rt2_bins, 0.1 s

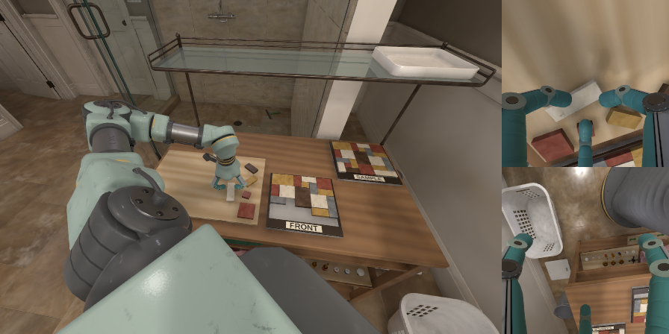R 367 -264 235, 0 0 -100, 0 100 0, 142, tips 0 -82 147, 71 41 147, -71 41 147. L 335 457 44, 7 7 -100, 66 74 10, 39, tips 0 27 132, 24 -14 133, -24 -14 133. Base. Head 47 46. Camera 79 60 623, 47 51 -72, 73 -68 0

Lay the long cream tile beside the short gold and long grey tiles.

0 128 128 128 128 128 128 0 128 128 128 128 128 128 128 128 128 128 127 128 128 128 128 185 128 128 128 128 128 128 128 128 128 128 128 128 128 128
